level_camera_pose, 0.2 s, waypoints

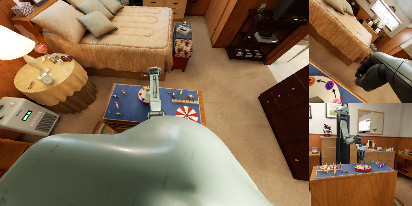R 16 763 688, 10 99 6, 10 -7 99, 0, tips 20 47 148, 31 67 150, 8 65 150, -13 51 68. Base. Head 21 62. Camera 1696, 0 88 48, 100 0 0
R504691422510599506510493599000t500500500i500500500m500500500r500500500 B500500500 E500500

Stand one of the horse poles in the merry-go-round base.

R491692420509599507509492599000t500508498i499495498m500496498r500499500 E499500
